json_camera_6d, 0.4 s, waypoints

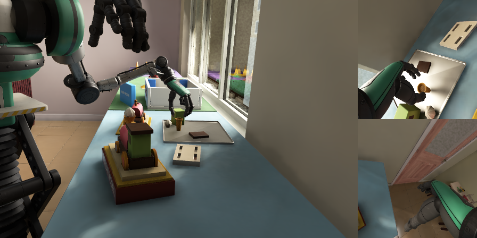R -101 -124 443, -5 96 27, 78 20 -59, 96, tips 15 -12 123, 21 106 124, 4 106 125, -13 107 122, -28 104 102. L 2 -27 1183, -4 96 26, -91 -15 39, 46, tips 15 -17 124, 24 -77 125, 6 -77 125, -10 -40 66, -22 -39 59. Base. Camera 1198, 5 -96 -27
{"right": {"position": [-0.101, -0.124, 0.443], "rotation": [0.624, -0.182, 0.760, 0.780, 0.203, -0.592], "gripper": 0.096, "thumb": [0.015, -0.012, 0.123], "index": [0.021, 0.106, 0.124], "middle": [0.004, 0.106, 0.125], "ring": [-0.013, 0.107, 0.122], "little": [-0.028, 0.104, 0.102]}, "left": {"position": [0.002, -0.027, 1.183], "rotation": [-0.414, 0.219, -0.884, -0.909, -0.148, 0.389], "gripper": 0.046, "thumb": [0.015, -0.017, 0.124], "index": [0.024, -0.077, 0.125], "middle": [0.006, -0.077, 0.125], "ring": [-0.010, -0.040, 0.066], "little": [-0.022, -0.039, 0.059]}, "base": [0.000, 0.000, 0.000]}

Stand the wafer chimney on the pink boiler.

{"right": {"position": [-0.101, -0.124, 0.443], "rotation": [0.624, -0.182, 0.760, 0.780, 0.203, -0.592], "gripper": 0.096, "thumb": [0.015, -0.012, 0.123], "index": [0.021, 0.106, 0.124], "middle": [0.004, 0.106, 0.125], "ring": [-0.013, 0.107, 0.122], "little": [-0.028, 0.104, 0.102]}, "left": {"position": [0.002, -0.027, 1.193], "rotation": [-0.413, 0.224, -0.883, -0.910, -0.148, 0.388], "gripper": 0.046, "thumb": [0.015, -0.017, 0.124], "index": [0.024, -0.077, 0.125], "middle": [0.006, -0.078, 0.125], "ring": [-0.010, -0.041, 0.066], "little": [-0.021, -0.039, 0.059]}, "base": [0.000, 0.000, 0.000]}
